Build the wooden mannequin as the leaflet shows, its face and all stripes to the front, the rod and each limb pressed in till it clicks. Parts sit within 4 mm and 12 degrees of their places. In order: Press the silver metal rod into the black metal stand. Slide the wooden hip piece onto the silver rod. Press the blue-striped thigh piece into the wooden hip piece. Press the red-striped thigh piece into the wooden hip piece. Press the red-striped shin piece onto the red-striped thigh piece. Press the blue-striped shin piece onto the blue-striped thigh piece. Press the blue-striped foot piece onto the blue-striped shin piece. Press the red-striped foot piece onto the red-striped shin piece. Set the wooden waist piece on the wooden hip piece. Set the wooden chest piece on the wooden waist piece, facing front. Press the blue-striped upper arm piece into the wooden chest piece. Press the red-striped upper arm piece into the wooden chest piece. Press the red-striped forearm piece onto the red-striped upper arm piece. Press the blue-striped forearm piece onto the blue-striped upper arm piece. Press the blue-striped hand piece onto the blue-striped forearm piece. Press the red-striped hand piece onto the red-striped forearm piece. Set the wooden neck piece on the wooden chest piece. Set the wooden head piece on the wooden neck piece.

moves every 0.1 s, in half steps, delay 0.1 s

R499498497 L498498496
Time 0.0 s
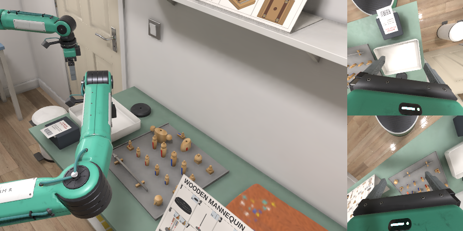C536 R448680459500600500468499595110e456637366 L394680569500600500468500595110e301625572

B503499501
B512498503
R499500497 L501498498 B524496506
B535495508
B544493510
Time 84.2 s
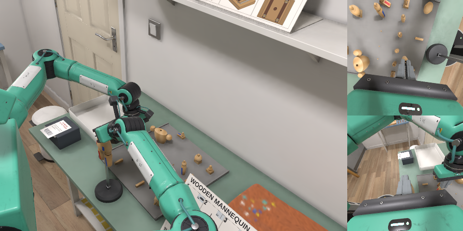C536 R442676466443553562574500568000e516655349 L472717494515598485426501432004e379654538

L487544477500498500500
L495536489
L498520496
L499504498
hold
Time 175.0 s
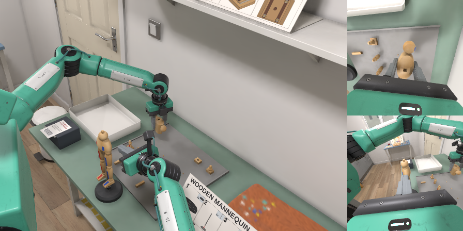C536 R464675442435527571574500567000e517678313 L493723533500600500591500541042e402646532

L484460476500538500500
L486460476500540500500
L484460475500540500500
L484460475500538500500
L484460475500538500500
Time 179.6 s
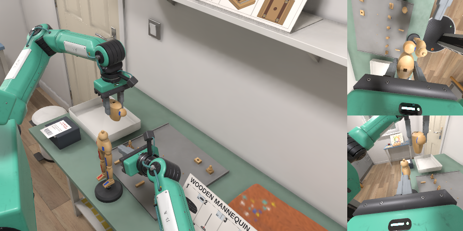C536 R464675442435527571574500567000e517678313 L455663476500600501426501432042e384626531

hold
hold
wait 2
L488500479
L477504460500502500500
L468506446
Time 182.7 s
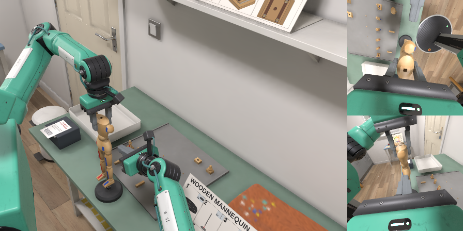C536 R464675442435527571574500567000e517678313 L447669462501600501425501433042e386624530

hold
hold
hold
hold
L499478498
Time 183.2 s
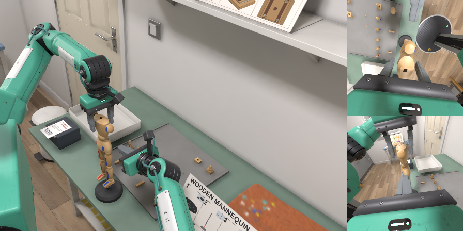C536 R464675442435527571574500567000e517678313 L447669462500600501425501433059e386624531

L499458498
R502494504 L500446496
R506490508499500498500 L504446498
R510488511 L517450508499500498500
R512488512497500499500 L532456520498500496500
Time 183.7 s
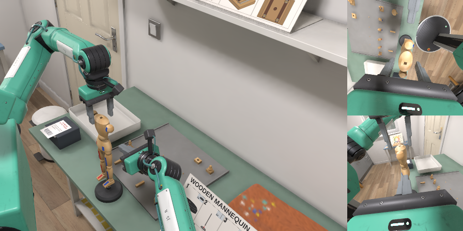C536 R465674443436527571574500567000e517678314 L447659462501600501425501433059e386621529

R514486516497500499500 L549472534496500497500e510500498
R518482520496500497500 L566490546496502497461e513506500
R519478522496500497500 L573512556496502495500
R520476524496500497533 L573534561496500495500
R522478523498500496500 L568556559496500495500
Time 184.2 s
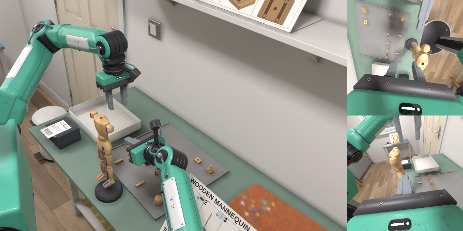C536 R469670448436530570574501567000e518674320 L461654472503600497425501434029e389622529

R521478526498500496500 L560570553495502494500
R521478526496500497500 L551582547495502494500e506542513
R519478526496500497500 L541590540496502495500e503540512
R519480526498500496500 L535596532496500495500e505542511
R517480527498500496500 L532600525495500494500e507546510
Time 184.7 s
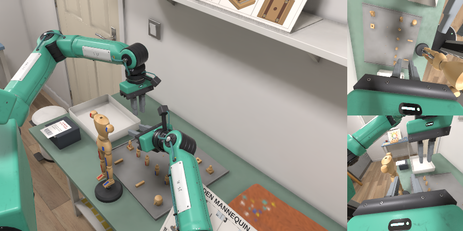C536 R475665456436534569574501567033e519669327 L477673486506599492424500435020e391633532

R516482530496500495500 L529602519495502494500e511548508
R513484532 L526606512496502495500e512548507
R509488533496500497500 L524606504496500495500e517542503
R505490535498502496500 L525604493496500495500
R497498537498502496500 L531598481496502495500
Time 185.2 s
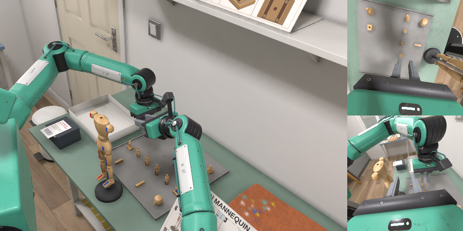C536 R479661465437538568574501568033e518664337 L485701491510599488424500435020e393644534

R491502533498500496500 L535592470497502495500
R489506523 L533576467497500495500
R489506514499500498500 L528560469
R489506510 L517540481
R488502508 L506526490499500498500e515508495
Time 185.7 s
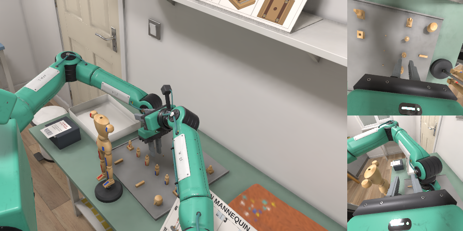C536 R478663473438540567574500568033e517662345 L493723485513598485423500436020e403653533

L498514496
hold
R498498496
hold
hold
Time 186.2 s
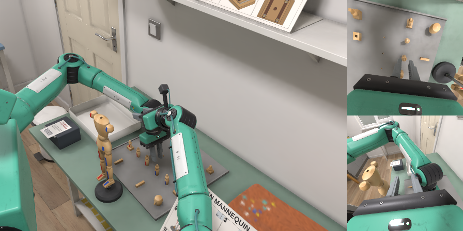C536 R476663474438541567574500568033e516662346 L494727485514598484423500436020e404654532

hold
R498498496
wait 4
R498498496
hold
hold
L501512497
L501526497
L501536497
L500536500502500499500
L499530498
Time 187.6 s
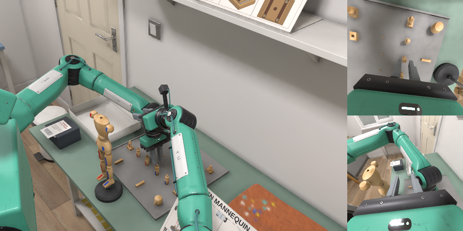C536 R476663474438541567574500568033e516662346 L494732484513598484423500436020e405656532

L499522498
L499510498
hold
hold
L498498496500500500480
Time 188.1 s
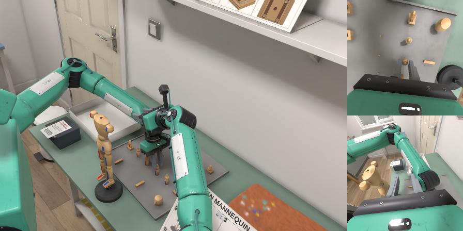C536 R476663474438541567574500568033e516662346 L494737485514598485423501436020e406659532

hold
hold
L499500498
hold
hold
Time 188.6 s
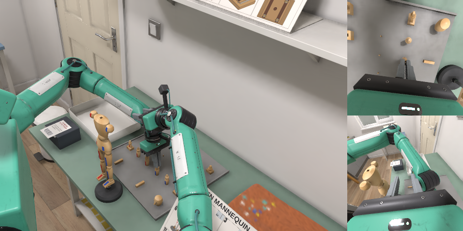C536 R476663474438541567574500568033e516662346 L494737485514598484423501436004e405659532

hold
L499480498
L500462500
L506454508
L510460522
L522464547
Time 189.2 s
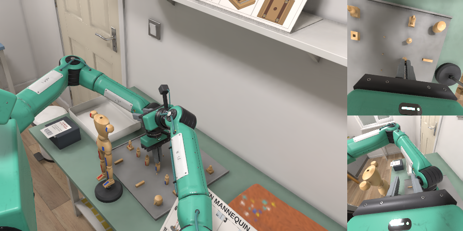C536 R476663474438541567574500568033e516662346 L496729487514598484423501436004e404656532

L529468566500498500500e505488497
L525464572
L513454565
L494444547
L477432526
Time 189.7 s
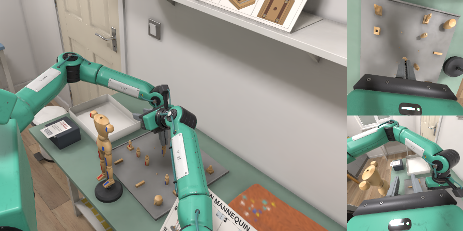C536 R476663474438541567574500568033e516662346 L500719504514598484424500435004e402653533

L462420504
L449412486500498500500
L443408472e457466507
L442408461
L442412452
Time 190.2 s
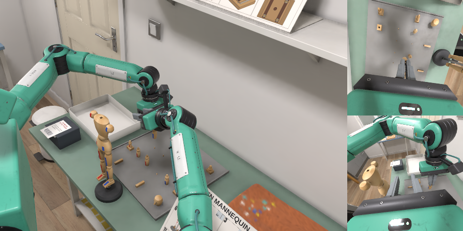C536 R476663474438541567574500568033e516662346 L489699502515598485424501435004e392647535

L441414450501498502500
L444414447
L447414443
L452416441498500501500e490464494
L458416440498498501500
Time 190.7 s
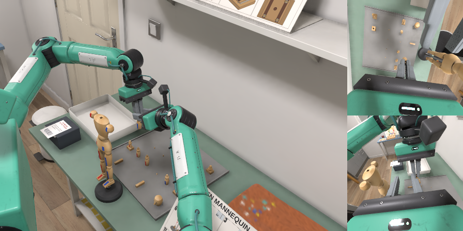C536 R476663474438541567574500568033e516662346 L473675487515598485425501434004e383638535

L474422446
L493432457
L511448471
L521464483
L514480491
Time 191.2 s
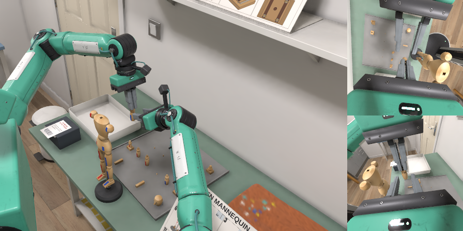C536 R476663474438541567574500568033e516662346 L472660478515598485426500433004e386631533

hold
hold
L498498496
hold
hold
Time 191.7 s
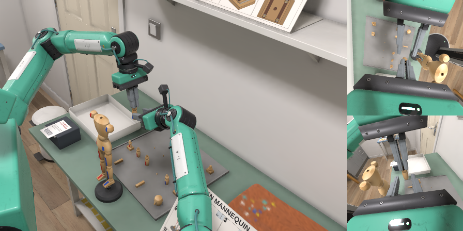C536 R476663474438541567574500568033e516662346 L473659478515598484426500433004e388630532

hold
hold
R490504507
R482508517499502498500
R475512523
R475512523
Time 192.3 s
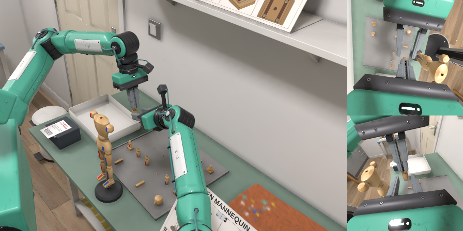C536 R474664476439541567574500567033e516662348 L473659478515598484426500433004e388630532

R478512519
R484508514
hold
hold
R498498496
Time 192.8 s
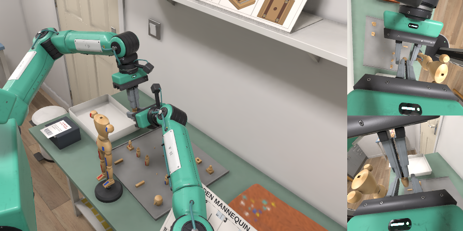C536 R470667481439541568574500567033e515662352 L473659478515598484426500433004e388630532

R498498496502500499467
hold
hold
hold
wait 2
L498498496500500500516
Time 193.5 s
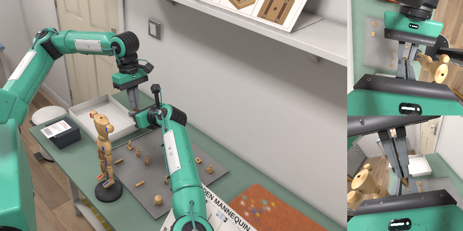C536 R470667481439541568574499567018e515663352 L473659478515598484426500433004e388630532

hold
hold
L499498498
hold
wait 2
R497516493 L497482499
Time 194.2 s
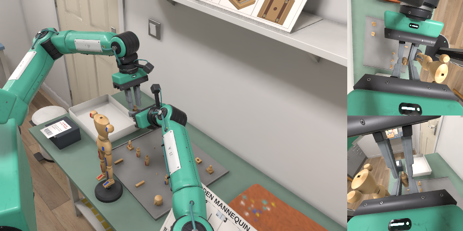C536 R470667481439541568574499567018e515663352 L473659478515598484426500433020e388630532

R498532486 L494466501
R497536470 L490456498495504498500
R495530456 L485456492489508494500
R492522440e512508446 L473460475481514491500e472506507
R491514429e512506437 L461468459474518488500
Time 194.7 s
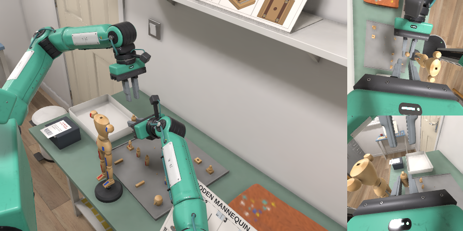C536 R470675474439541568574499567018e516667347 L471650478517596478423499436020e386629532

R489508421e512504426 L454480444473520486500
R488504419e509504425 L451490439473520484480
R488502417498500501500e506502424 L452498436470520483500
R484500419e503504430 L458504438469520481500
R478498431 L465508444474518483500
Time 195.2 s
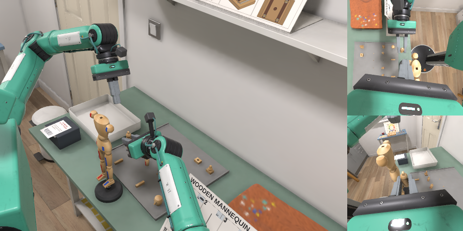C536 R466677452440541568575500566018e519667324 L458647462524583449412497453000e373637536

R473498447 L474512450478514486500
R470498474 L485516458481510487500
R469498499 L493522466483508488500
R471498514 L501526473489506492500
R479498517 L503526479
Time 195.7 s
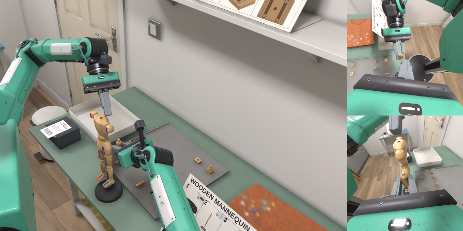C536 R460676447439541568575500567018e519665320 L455652453527572436408500462000e368643537

R489498510 L504516485
hold
hold
L498498496
hold
hold
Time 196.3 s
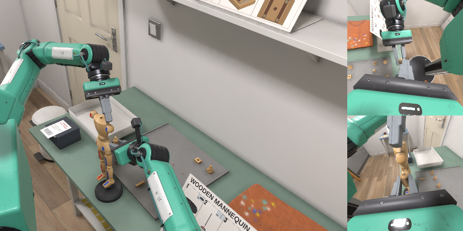C536 R458677449439541568575500567018e519664323 L456655451527571435407501462000e368644537

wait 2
R485498511501500497500 L498504496
R473500526 L499510498
R471500532 L500512500502500499500
R476500524 L500508500
R487498510502498499500 L498504496
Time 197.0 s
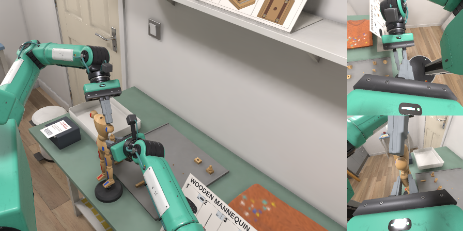C536 R453677454440542568574499567018e519662330 L456657451527571435407501462000e368645537

hold
R498496496500500500500
hold
hold
hold
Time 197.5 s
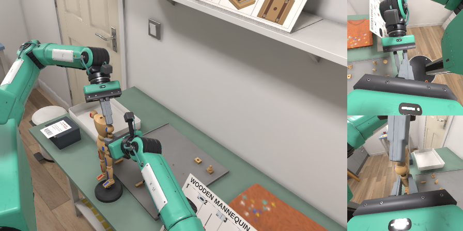C536 R452677455439542568574499567018e519662331 L456658451527571435407501462000e368645537

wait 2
R498496496
R498494496 L500500496
R500490496 L500502496
R502488495
R500488496 L499504498
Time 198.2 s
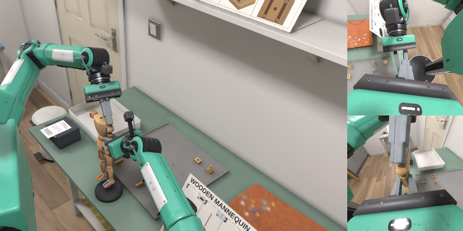C536 R452676455439542568574499567018e519661331 L456658451527571435407501462000e368645537

R499490498 L499508498
hold
hold
hold
hold
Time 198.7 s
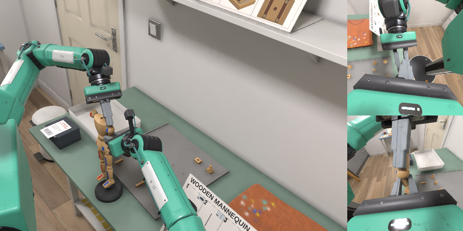C536 R453674455439542568574499567018e519661331 L456659451527571435407501462000e368646537

R496494497 L498502496
R496490497
R498488496 L498506496
R499486498 L498508496
R501486497503500501500 L498510496
hold
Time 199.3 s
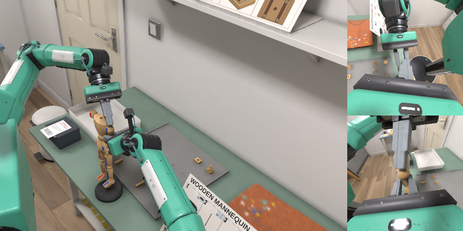C536 R452673455440543567574499567018e519660331 L456659451528571435408502462000e368646537

L497510495
hold
R498492496
hold
R498490496 L497512495
L497514495
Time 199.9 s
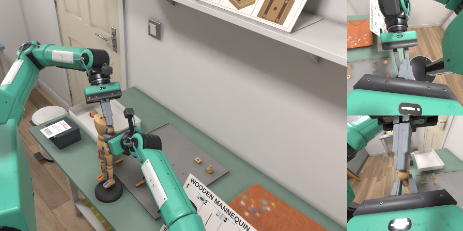C536 R453673455439542568574498567018e519660331 L456659451528570435408502462000e367646537

hold
L498512496
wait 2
R501490497 L497514495
L497516495
hold
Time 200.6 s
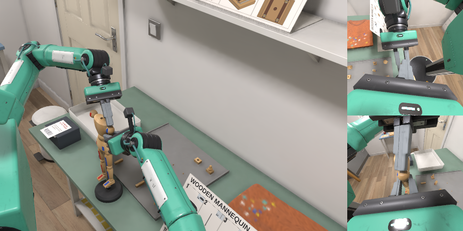C536 R453673455439542567574499567018e519660331 L456659451528570435408502462000e367646537

R498490496 L496516497
hold
hold
R498494496 L497504495
R498498496 L497494495
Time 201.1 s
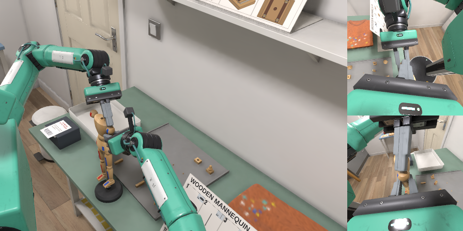C536 R453673455440542568574498567018e519659331 L456659451528570435408502462000e367647537

R498502496 L497482495
R498508496 L499470494e512480497
L498476496
R498506496 L499488498
hold
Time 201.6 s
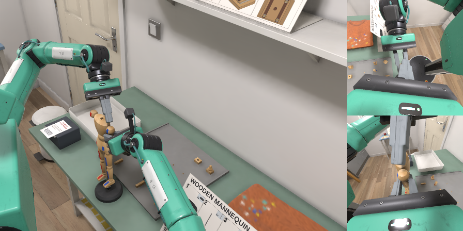C536 R453672455439541568574498567018e519661331 L456655451527571435407501462000e368644537

L499498498
hold
hold
R498500496
R498498496
hold
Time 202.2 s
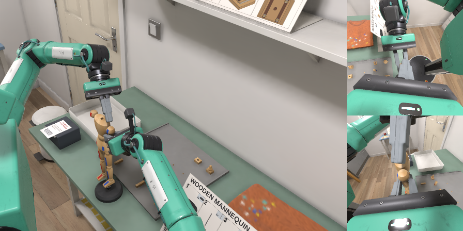C536 R453673455439541568574498567018e519660331 L456655451527571435407501462000e368644537

R497498499500500500515
hold
hold
hold
hold
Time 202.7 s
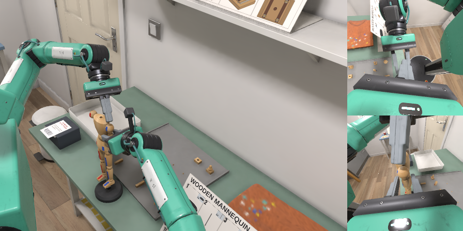C536 R453672455439541568574498567033e519660331 L456655451527571435407501462000e368644537

hold
hold
hold
hold
L513498514
L529498533
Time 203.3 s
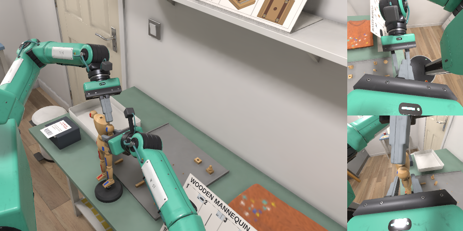C536 R453672455439541568574498567033e519660331 L456655451527571435407501462000e369644537

L542510551
L547528562501500502533
R498498496 L546550565500498500500
L542568562500498500500
L536580558
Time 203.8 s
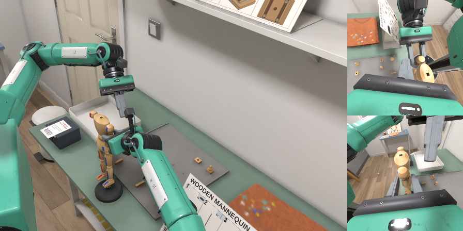C536 R453673455439541568574498567033e519660331 L468663466527571435408501462000e370649538

R500498496 L532586554500498500500e501522502
R509498487 L527586547
R518498476 L522582543502498499500
R526496466 L519578535502498499500
R530492460499500498500 L517572532
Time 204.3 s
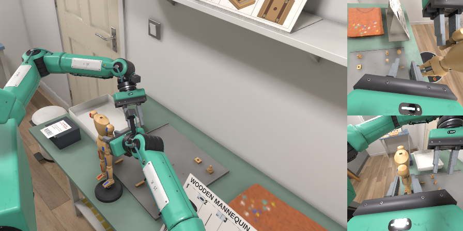C536 R455672452439541568574498567033e519662326 L475685480528571435408500461033e370655538

R527476463496498497500 L513564527
R519454474496498497500e500472482 L511556524502498499500
R506436489495500498500 L511560524
R490428502494500496467 L512566525500498500500
R473430522493500494500 L513576527
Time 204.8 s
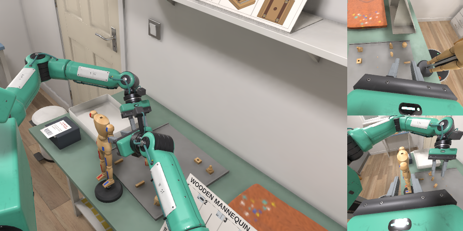C536 R460662446440545566574499567033e519653322 L479702487529571436408501460033e372660538

R458434542495500494500 L514582529500498500500
R441450559493500494500 L513588527
R434462566493502494500 L512590525e523526498
R439478564495502494500e473440583 L509584520502498499500e522522501
R448490558496500495500e472454573 L507572514e521522497
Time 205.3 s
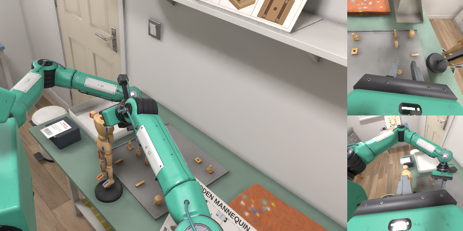C536 R447649460443552563574500567000e514635342 L483726495529571436409500459033e376667538

R458504546496500497500e476472562 L503552505e516518497
R465516539496500497500e482486551 L500532500
R474524525e488498536 L501514497500498500500
R481526516e495510527
R490518507e499514516
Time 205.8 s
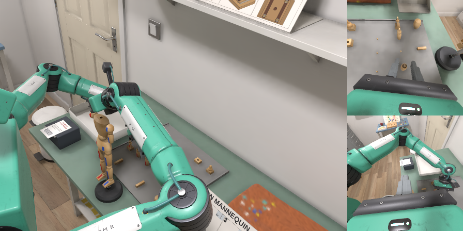C536 R438652471444556561574500568000e510630353 L483736497530571436409501458033e378669538

Re501510506
hold
hold
hold
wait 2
L499512498
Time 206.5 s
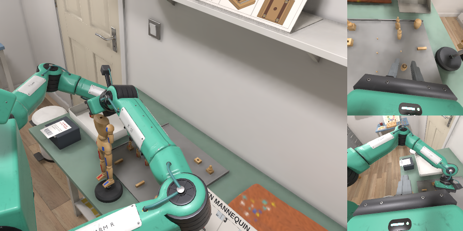C536 R437654472444556561574500567000e510632355 L483736497530571436409500458033e378669538

L497526499
L496534497
L499534498
L499530498
L499522498
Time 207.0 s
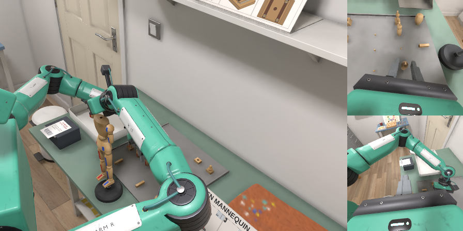C536 R437654472444556561574500567000e510632355 L483743497530571436409500458033e380673537

hold
hold
hold
L499498498502500499467
hold
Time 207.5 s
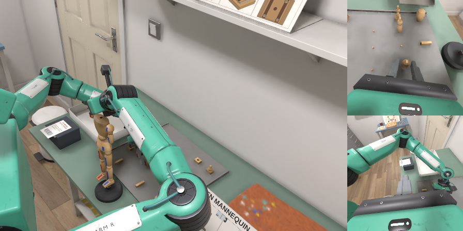C536 R437654472444556561574500567000e510632355 L483746497530571436409500458033e380673537

L498498496500500500500
hold
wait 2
L499478498
L498458496
L491438495
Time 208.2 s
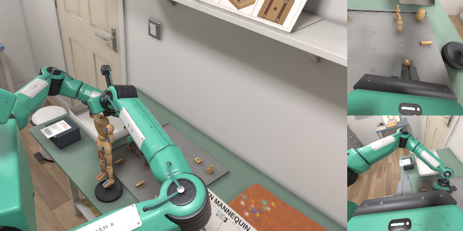C536 R437654472444556561574500567000e510632355 L483743497530571436409501458018e379672537

L480430496
L465418492
L448414489500498500500e444462504
L436414486e432466501
L431416484
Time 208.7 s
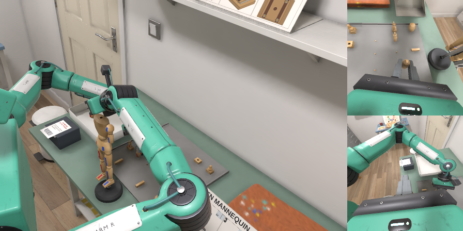C536 R437654472444556561574500567000e510632355 L475724495531571437410501457018e365663538

L428422483
L426422484500500500500
L423426483
L423424481500500500500
L424426479
